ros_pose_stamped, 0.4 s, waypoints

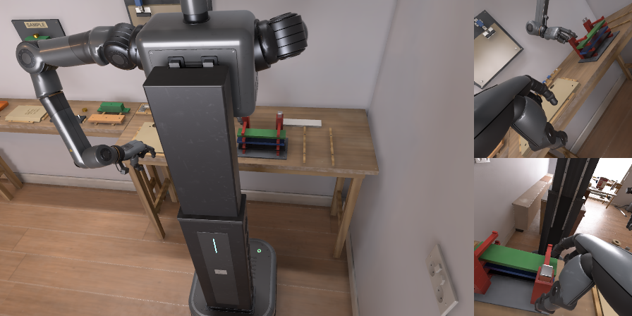R 396 -46 953, -5 -37 -93, -97 24 -4, 53, tips 17 1 124, 28 97 123, 6 43 72, -13 40 64. L 102 304 943, 30 -8 -95, -86 41 -30, 32, tips 17 -13 123, 26 -79 125, 6 -44 75, -13 -40 67. Base. Camera -735 -212 1772, 72 13 -68, 11 -99 -7
right_pose: {position: {x: 0.3965, y: -0.0461, z: 0.9528}, orientation: {x: 0.601, y: -0.776, z: 0.134, w: 0.137}}
right_gripper: {position: 0.0525}
right_thumb: {thumb_x: 0.0168, thumb_y: 0.0011, thumb_z: 0.1239}
right_index: {index_x: 0.0282, index_y: 0.0970, index_z: 0.1233}
right_middle: {middle_x: 0.0056, middle_y: 0.0431, middle_z: 0.0724}
right_ring: {ring_x: -0.0131, ring_y: 0.0398, ring_z: 0.0641}
left_pose: {position: {x: 0.1022, y: 0.3036, z: 0.9427}, orientation: {x: -0.530, y: 0.834, z: -0.113, w: 0.107}}
left_gripper: {position: 0.0317}
left_thumb: {thumb_x: 0.0167, thumb_y: -0.0133, thumb_z: 0.1234}
left_index: {index_x: 0.0265, index_y: -0.0793, index_z: 0.1248}
left_middle: {middle_x: 0.0056, middle_y: -0.0438, middle_z: 0.0751}
left_ring: {ring_x: -0.0131, ring_y: -0.0401, ring_z: 0.0667}
base: {forward: 0.0000, left: 0.0000, turn_left: 0.000}

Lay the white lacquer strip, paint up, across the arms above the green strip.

right_pose: {position: {x: 0.4120, y: -0.0536, z: 1.0002}, orientation: {x: 0.504, y: -0.843, z: 0.113, w: 0.151}}
right_gripper: {position: 0.0530}
right_thumb: {thumb_x: 0.0168, thumb_y: -0.0009, thumb_z: 0.1239}
right_index: {index_x: 0.0282, index_y: 0.0940, index_z: 0.1253}
right_middle: {middle_x: 0.0056, middle_y: 0.0435, middle_z: 0.0745}
right_ring: {ring_x: -0.0133, ring_y: 0.0400, ring_z: 0.0657}
left_pose: {position: {x: 0.1023, y: 0.3034, z: 0.9427}, orientation: {x: -0.530, y: 0.834, z: -0.113, w: 0.107}}
left_thumb: {thumb_x: 0.0166, thumb_y: -0.0132, thumb_z: 0.1238}
left_index: {index_x: 0.0265, index_y: -0.0798, index_z: 0.1248}
left_middle: {middle_x: 0.0056, middle_y: -0.0439, middle_z: 0.0742}
left_ring: {ring_x: -0.0133, ring_y: -0.0401, ring_z: 0.0661}
base: {forward: 0.0008, left: 0.0000, turn_left: 0.000}
